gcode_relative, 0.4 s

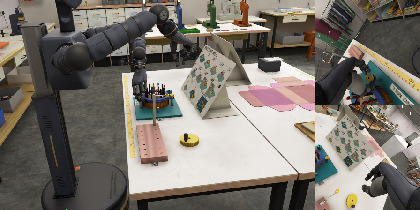R 546 -374 318, 0 0 -100, 91 42 0, 4, tips 15 33 125, 16 61 125, 6 43 74, -10 40 66, -21 39 59. L 383 -126 81, 16 -5 -99, 28 96 0, 34, tips 15 -22 124, 24 -71 125, 6 -71 125, -10 -40 66, -22 -39 60. Base. Camera 350 -1447 629, 8 91 -41, 99 -11 -3

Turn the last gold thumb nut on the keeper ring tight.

T1 G91 G1 X0.0 Y0.0 Z0.0 A0.0 B0.0 C0.0 S4.3
T2 G91 G1 X7.2 Y-22.2 Z-0.3 A0.0 B0.0 C0.0 S23.7
T2 M100 (middle) 0.0 0.1 1.0
